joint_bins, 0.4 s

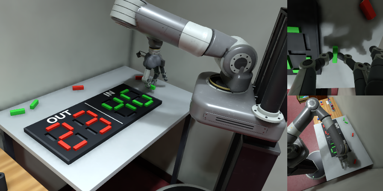R joints -17 73 -73 121 62 76 -12, 400 -309 855, -1 -5 -100, -33 -94 5, 10, tips 0 -18 175, 30 107 170, 0 16 177, -30 105 172. Torso joints 791. Camera 154 883 1439, 20 -86 -48, -95 -28 11

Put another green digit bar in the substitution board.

103 124 124 124 116 136 158 0 128 128 128 128 121 131 128 128 128 128 128 128 128
